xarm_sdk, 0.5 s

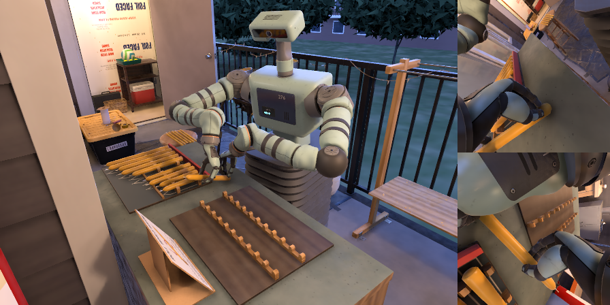R 508 -11 931, 41 -39 -82, 16 92 -36, 15, tips 13 26 104, 18 53 105, 4 53 105. L 392 -13 891, 18 1 -98, -2 100 1, 6, tips 13 -31 104, 18 -49 105, 4 -51 106. Base. Camera 1080 711 1468, -63 -64 -44, -70 71 -4
right.set_servo_cartesian([508.2, -10.5, 931.2, -156.6, 26.4, -179.0])
right.set_gripper_position(156)
right.move_thumb(12.9, 25.6, 103.8)
right.move_index(18.4, 52.8, 105.0)
right.move_middle(3.5, 53.3, 104.8)
left.set_servo_cartesian([391.7, -13.1, 890.9, 179.4, 10.2, -179.1])
left.set_gripper_position(61)
left.move_thumb(12.5, -31.1, 104.3)
left.move_index(17.6, -48.6, 105.2)
left.move_middle(3.7, -50.5, 106.0)
base.move(0.0, 0.0, 0.0)

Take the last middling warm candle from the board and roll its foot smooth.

right.set_servo_cartesian([507.2, -21.2, 932.6, -185.5, 26.7, -179.9])
right.set_gripper_position(4)
right.move_thumb(15.2, 43.8, 97.1)
right.move_index(16.9, 40.0, 101.0)
right.move_middle(3.9, 47.7, 102.1)
left.set_servo_cartesian([393.2, -29.5, 886.0, 153.2, 12.1, -171.9])
left.set_gripper_position(0)
left.move_thumb(12.7, -31.5, 103.8)
left.move_index(17.6, -48.9, 105.8)
left.move_middle(3.6, -47.1, 104.0)
base.move(0.0, -0.1, 0.0)
